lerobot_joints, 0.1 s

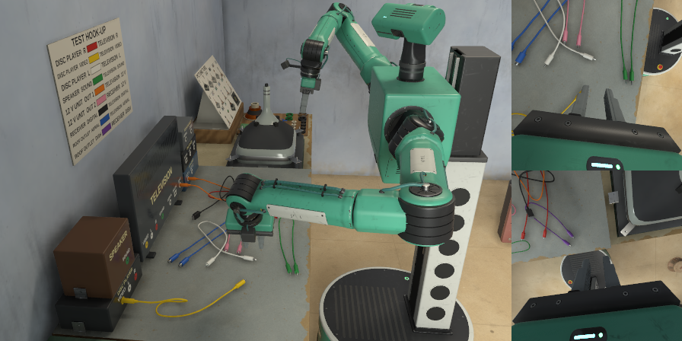R joints 140 52 -115 139 -66 78 -100, 373 -197 269, 15 0 -99, 0 -100 0, 22. L joints 116 83 -121 105 115 -77 -74, 483 446 126, -2 -41 -91, -100 2 1, 28. Torso joints 534. Base. Camera 357 1402 809, 11 -89 -44, -99 -11 -2
{"right_j1.pos": 140.2, "right_j2.pos": 51.5, "right_j3.pos": -114.7, "right_j4.pos": 138.8, "right_j5.pos": -66.3, "right_j6.pos": 78.0, "right_j7.pos": -100.5, "right_grip.pos": 20, "left_j1.pos": 116.2, "left_j2.pos": 83.1, "left_j3.pos": -121.1, "left_j4.pos": 105.2, "left_j5.pos": 115.0, "left_j6.pos": -77.0, "left_j7.pos": -74.0, "left_grip.pos": 25, "t1.pos": 534.1, "forward.pos": 0.0, "left.pos": 0.0, "turn_left.pos": 0.0}

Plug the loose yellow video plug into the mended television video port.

{"right_j1.pos": 140.5, "right_j2.pos": 51.5, "right_j3.pos": -114.5, "right_j4.pos": 138.6, "right_j5.pos": -65.9, "right_j6.pos": 78.2, "right_j7.pos": -100.7, "right_grip.pos": 20, "left_j1.pos": 110.6, "left_j2.pos": 76.6, "left_j3.pos": -121.2, "left_j4.pos": 95.5, "left_j5.pos": 121.1, "left_j6.pos": -79.9, "left_j7.pos": -95.1, "left_grip.pos": 25, "t1.pos": 531.9, "forward.pos": 0.0, "left.pos": 0.0, "turn_left.pos": 0.0}
